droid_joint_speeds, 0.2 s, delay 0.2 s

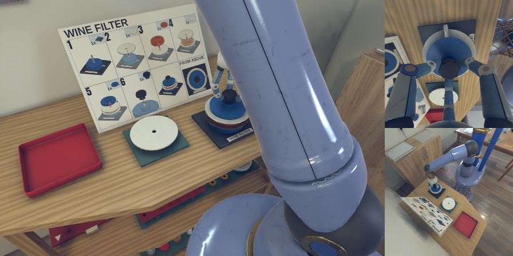R joints -19 34 -66 110 36 60 164, 420 -214 118, 0 0 -100, -70 72 0, 37, tips 0 -26 147, 23 13 148, -24 14 148. Torso joints 453. Base. Camera 64 228 526, 54 -46 -70, -65 -76 0

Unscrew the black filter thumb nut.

[0.01, 0.00, 0.00, -0.01, 0.00, 0.01, 0.00, 0.86, 0.000, 0.000, 0.000, 0.000, 0.000, 0.000, 0.000, 0.000, 0.000, 0.000, 0.000, 0.000, 0.00]
